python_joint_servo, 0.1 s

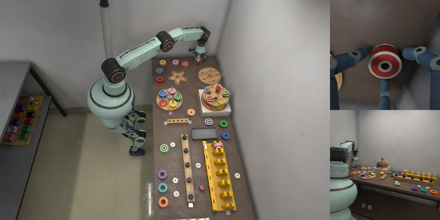R joints -30 67 35 -4 71 -42, 588 350 27, -1 0 -100, 29 96 0, 62, tips 0 -39 146, 34 20 146, -34 19 146. Torso joints 270. Base. Camera 242 -947 1290, 3 54 -84, 100 -5 0
arm.servo_j([-0.518, 1.177, 0.610, -0.068, 1.236, -0.738])
arm.gripper.move(0.062)
arm.move_thumb(0.000, -0.039, 0.146)
arm.move_index(0.034, 0.020, 0.146)
arm.move_middle(-0.034, 0.019, 0.146)
torso.move(0.270)
base.move(0.000, 0.000, 0.000)

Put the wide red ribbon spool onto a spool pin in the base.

arm.servo_j([-0.518, 1.176, 0.612, -0.068, 1.234, -0.738])
arm.gripper.move(0.060)
arm.move_thumb(0.000, -0.037, 0.146)
arm.move_index(0.032, 0.018, 0.146)
arm.move_middle(-0.032, 0.018, 0.146)
